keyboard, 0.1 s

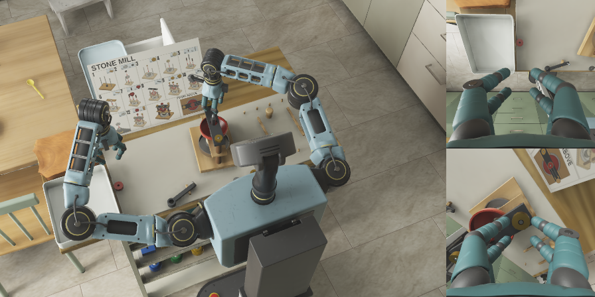R -27 1460 1154, 0 100 0, 32 0 95, 32, tips 18 -24 131, 19 24 131, -19 24 131, -19 -24 131. L -347 1349 868, 1 100 0, 93 -1 37, 31, tips 19 23 131, 19 -24 131, -19 -24 131, -19 24 131. Base. Camera 1649, 0 83 55, 100 -1 0

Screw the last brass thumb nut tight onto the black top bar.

R> a1 r1 w4 q12
